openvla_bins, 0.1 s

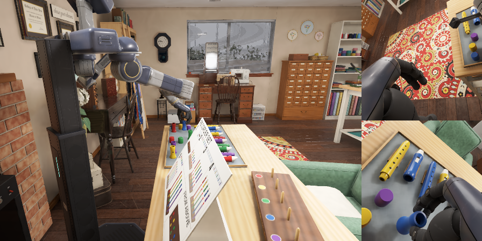R 24 7 1415, 1 96 29, 100 0 -3, 18, tips 15 28 124, 24 62 125, 6 60 125, -10 40 61, -21 40 55. L -291 -266 1473, 1 96 29, -91 13 -40, 49, tips 15 -15 124, 24 -79 125, 6 -79 125, -10 -40 66, -22 -39 59. Base. Camera 496, -1 -96 -29

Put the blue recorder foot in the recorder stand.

128 117 125 128 128 128 8 128 128 128 128 128 128 128 128 128 128 128 128 128 128 128 128 128 128 128 128 128 132 128 128 128 128 128 128 128 128 128 128 128 128 128 128 128 128 128 128
